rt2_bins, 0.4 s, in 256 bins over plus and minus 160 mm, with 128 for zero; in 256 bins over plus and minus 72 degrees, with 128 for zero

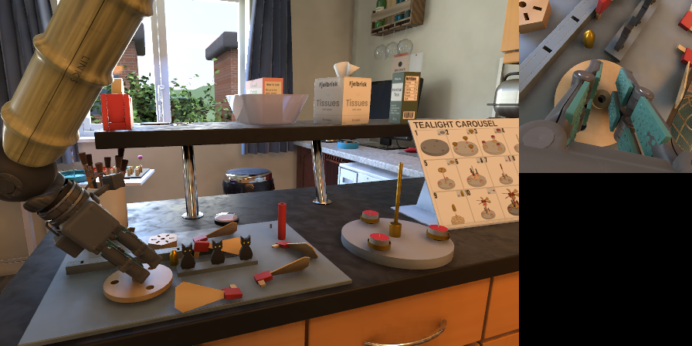R 808 -249 51, -24 -59 -77, -92 38 -1, 20. Base. Camera 390 101 311, 47 -86 -21, -88 -48 0

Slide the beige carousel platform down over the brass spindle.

0 106 126 190 129 128 123 255 128 128 128
